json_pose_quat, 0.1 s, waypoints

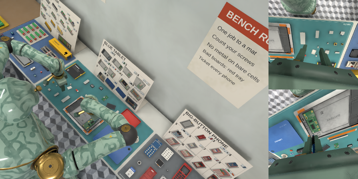R 423 -86 76, 16 -3 -99, 18 98 0, 11. L 406 210 85, 0 0 -100, 18 98 0, 43. Base. Camera 57 -499 1282, 48 27 -84, 68 -72 15
{"right": {"position": [0.423, -0.086, 0.076], "rotation": [0.081, 0.091, 0.993, -0.007], "gripper": 0.011}, "left": {"position": [0.406, 0.210, 0.085], "rotation": [0.001, -0.091, -0.996, 0.000], "gripper": 0.043}, "base": [0.000, 0.000, 0.000]}

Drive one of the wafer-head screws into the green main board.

{"right": {"position": [0.424, -0.087, 0.077], "rotation": [0.081, 0.062, 0.995, -0.005], "gripper": 0.000}, "base": [0.000, 0.000, -0.001]}
